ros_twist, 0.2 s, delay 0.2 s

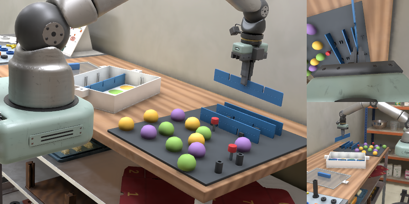R 720 -62 136, 1 -1 -100, 99 -14 1, 3. Base. Camera -456 -892 499, 65 69 -31, 74 -66 8

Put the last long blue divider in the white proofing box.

twist: {linear: {x: -0.115, y: 0.204, z: 0.006}, angular: {x: -0.01, y: 0.03, z: -0.62}}
gripper: {position: 0.000}
cmd_vel: {linear: {x: 0.000, y: 0.000}, angular: {z: 0.00}}
